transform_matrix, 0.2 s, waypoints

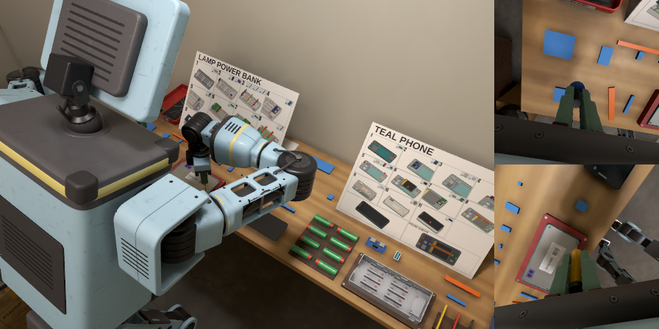R 363 -34 99, 0 1 -100, -73 -69 0, 13. L 434 318 88, 0 0 -100, -1 -100 0, 10. Base. Camera -218 -632 1075, 54 40 -75, 59 -81 -1
right matrix: 0.686 -0.728 -0.003 0.363 -0.728 -0.686 0.007 -0.034 -0.007 -0.003 -1.000 0.099; gripper: 0.013
left matrix: 1.000 -0.007 -0.003 0.434 -0.007 -1.000 -0.001 0.318 -0.003 0.001 -1.000 0.088; gripper: 0.010
base: 0.000 0.000 0.000

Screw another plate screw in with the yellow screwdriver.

right matrix: 0.936 -0.351 -0.005 0.362 -0.351 -0.936 0.008 -0.034 -0.008 -0.005 -1.000 0.100; gripper: 0.000
left matrix: 1.000 -0.007 -0.002 0.434 -0.007 -1.000 -0.001 0.318 -0.002 0.001 -1.000 0.088; gripper: 0.001
